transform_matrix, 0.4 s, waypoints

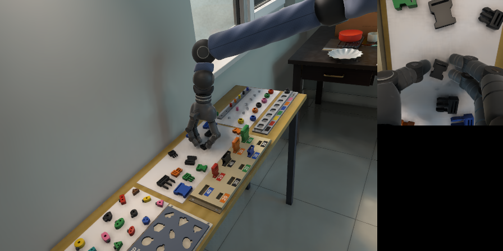R 844 -354 34, 6 16 -99, 100 -6 5, 30, tips 0 -27 177, 15 25 178, -15 26 178. Base. Camera 303 387 691, 53 -66 -53, -83 -54 -16
matrix: 0.047 0.997 0.063 0.844 0.986 -0.056 0.159 -0.354 0.162 0.054 -0.985 0.034; gripper: 0.030; thumb: 0.000 -0.027 0.177; index: 0.015 0.025 0.178; middle: -0.015 0.026 0.178
base: 0.000 0.000 0.000

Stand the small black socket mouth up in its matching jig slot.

matrix: -0.005 0.976 0.219 0.840 0.837 -0.116 0.535 -0.366 0.547 0.186 -0.816 0.034; thumb: 0.000 -0.028 0.177; middle: -0.015 0.025 0.178
base: 0.000 0.000 0.001
